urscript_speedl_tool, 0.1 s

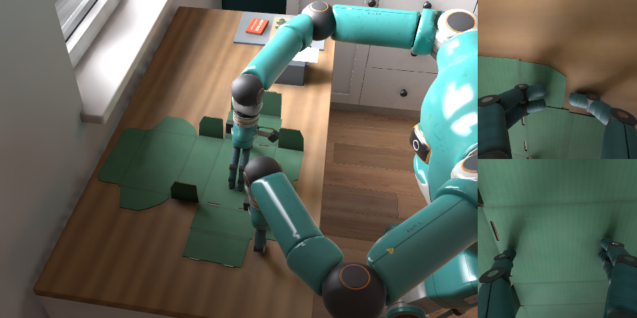R 0 935 918, -5 100 1, -23 0 -97, 126, tips 0 -75 146, 12 74 146, -12 73 146. L 47 948 707, 4 99 14, -22 15 -96, 30, tips 0 24 130, 12 -23 131, -12 -24 130. Base. Camera 951, -1 71 71, 100 1 0

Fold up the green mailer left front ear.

speedl(in_tool([0.000, 0.000, 0.000, 0.00, 0.00, 0.00]), a=5) # right
rq_move(20) # right
set_thumb([0.000, 0.010, 0.004]) # right
set_index([0.000, 0.000, 0.000]) # right
set_middle([0.000, 0.000, 0.000]) # right
speedl(in_tool([-0.004, 0.004, 0.012, 0.00, 0.00, 0.00]), a=5) # left
rq_move(193) # left
set_thumb([0.000, 0.000, 0.000]) # left
set_index([0.000, 0.000, 0.000]) # left
set_middle([0.000, 0.000, 0.000]) # left
set_base([0.000, 0.000, 0.00])
